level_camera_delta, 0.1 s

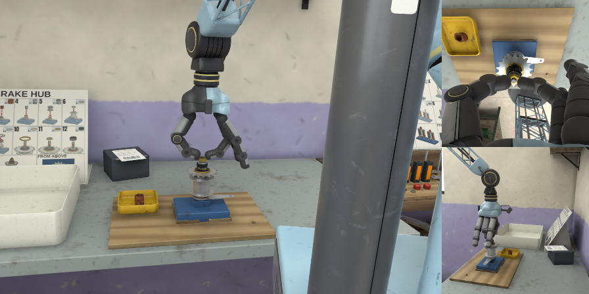R -30 292 928, 0 100 0, 99 0 15, 9, tips 0 -20 158, 30 95 177, 0 13 160, -30 97 176. Camera 453, 1 27 96, 100 -4 0

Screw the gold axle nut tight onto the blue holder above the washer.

R500502498500550499491t500507497i500500500m500490495r500500500
